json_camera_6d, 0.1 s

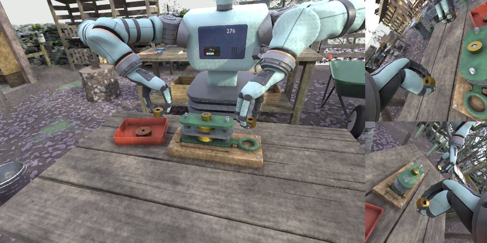R -65 -30 493, 6 86 50, 93 13 -34, 20, tips 13 23 104, 18 55 105, 4 57 105. L 151 -3 423, 7 86 50, 80 -35 50, 21, tips 13 -22 104, 18 -55 105, 3 -56 105. Base. Camera 377, -7 -86 -50
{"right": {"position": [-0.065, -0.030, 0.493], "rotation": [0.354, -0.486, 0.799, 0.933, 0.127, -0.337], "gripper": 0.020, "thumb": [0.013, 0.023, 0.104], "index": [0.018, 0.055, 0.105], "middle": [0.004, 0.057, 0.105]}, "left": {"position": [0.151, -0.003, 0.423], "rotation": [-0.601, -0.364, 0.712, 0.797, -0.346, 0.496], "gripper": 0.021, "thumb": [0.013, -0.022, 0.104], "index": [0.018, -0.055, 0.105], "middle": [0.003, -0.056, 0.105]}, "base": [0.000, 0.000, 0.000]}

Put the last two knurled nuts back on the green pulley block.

{"right": {"position": [-0.029, -0.043, 0.512], "rotation": [0.203, -0.501, 0.841, 0.977, 0.047, -0.207], "gripper": 0.006, "thumb": [0.015, 0.041, 0.098], "index": [0.017, 0.043, 0.101], "middle": [0.003, 0.051, 0.103]}, "left": {"position": [0.141, -0.017, 0.447], "rotation": [-0.725, -0.309, 0.616, 0.686, -0.403, 0.605], "gripper": 0.006, "thumb": [0.014, -0.037, 0.100], "index": [0.017, -0.045, 0.102], "middle": [0.004, -0.051, 0.103]}, "base": [0.000, 0.000, 0.000]}
